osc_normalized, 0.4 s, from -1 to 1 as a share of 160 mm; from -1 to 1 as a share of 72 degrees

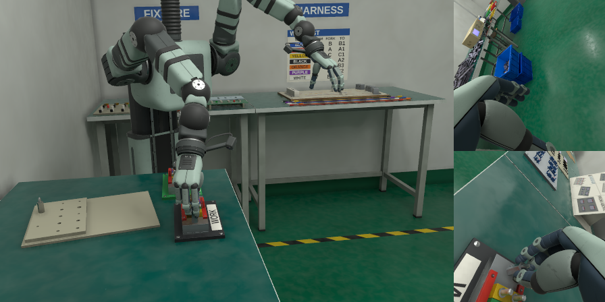R 638 -365 57, -1 0 -100, 65 -76 -1, 2, tips 11 31 105, 20 48 105, 4 42 103, -8 34 49. L 481 290 236, 0 0 -100, -100 0 0, 81, tips 13 10 103, 18 -89 104, 3 -89 105, -11 -90 102. Base. Camera 1299 -837 416, -73 63 -27, 66 75 -3

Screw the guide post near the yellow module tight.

[-0.001, 0.002, 0.001, 0.000, -0.002, -0.135, 1.00, 0.000, 0.000, 0.000, -0.004, -0.010, -0.002, 0.000, 0.019, 0.010, 0.000, 0.006, -0.005, 0.001, 0.003, -0.001, 0.000, 0.000, 0.000, -1.00, 0.000, 0.000, 0.000, 0.000, 0.000, 0.000, 0.000, 0.000, 0.000, 0.000, 0.000, 0.000, 0.000, 0.000, 0.000]
